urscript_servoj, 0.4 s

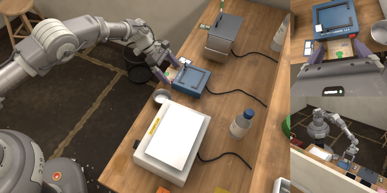R joints -24 70 8 51 -61 60 -76, 728 191 21, 49 -50 -72, -71 -70 0, 94. Torso joints 45. Camera 450 -373 715, 16 56 -81, 96 -30 -1
servoj([-0.4120, 1.2198, 0.1458, 0.8950, -1.0590, 1.0429, -1.3288])
rq_move(0)
set_torso([0.045])

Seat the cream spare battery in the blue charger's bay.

servoj([-0.4103, 1.2282, 0.1451, 0.8860, -1.0596, 1.0387, -1.3308])
rq_move(46)
